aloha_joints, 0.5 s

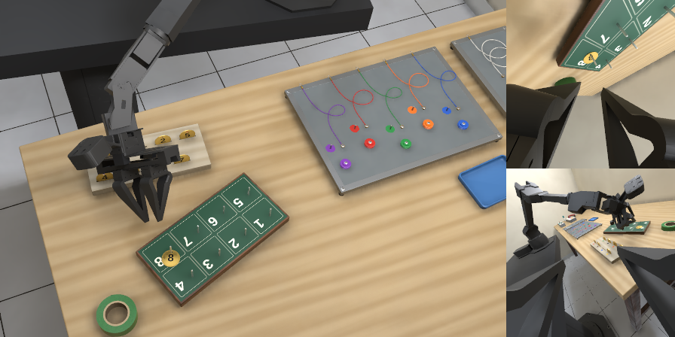R joints 27 0 148 123 58 33, 311 -180 187, 28 94 -20, 95 -30 -10, 66. L joints 48 51 59 -56 48 37, 592 76 91, 78 7 -62, 39 72 57, 27. Camera 1064 86 960, -51 16 -84, 23 97 5
[0.829, 0.894, 1.031, -0.977, 0.845, 0.640, 0.41, 0.466, -0.007, 2.584, 2.143, 1.021, 0.577, 1.00]

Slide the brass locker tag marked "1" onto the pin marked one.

[0.815, 0.849, 1.052, -0.791, 0.853, 0.824, 0.41, 0.466, -0.007, 2.584, 2.143, 1.021, 0.577, 1.00]
